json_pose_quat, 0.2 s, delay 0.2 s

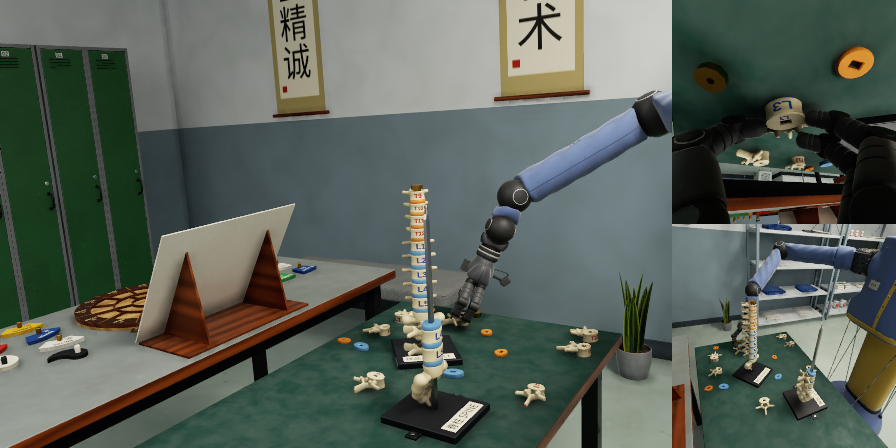R 812 -321 26, 35 31 -88, -50 86 11, 38, tips 0 -31 158, 15 32 160, -15 26 158. Base. Camera 55 1116 596, 62 -77 -18, -79 -61 -7
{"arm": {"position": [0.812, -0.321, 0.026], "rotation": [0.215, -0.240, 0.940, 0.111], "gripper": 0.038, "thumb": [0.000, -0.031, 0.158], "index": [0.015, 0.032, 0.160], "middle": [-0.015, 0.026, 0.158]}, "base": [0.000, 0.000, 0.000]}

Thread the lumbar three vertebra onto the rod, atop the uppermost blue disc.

{"arm": {"position": [0.794, -0.305, 0.066], "rotation": [0.217, -0.225, 0.944, 0.109], "gripper": 0.023, "thumb": [0.000, -0.028, 0.158], "index": [0.015, 0.025, 0.158], "middle": [-0.015, 0.026, 0.159]}}
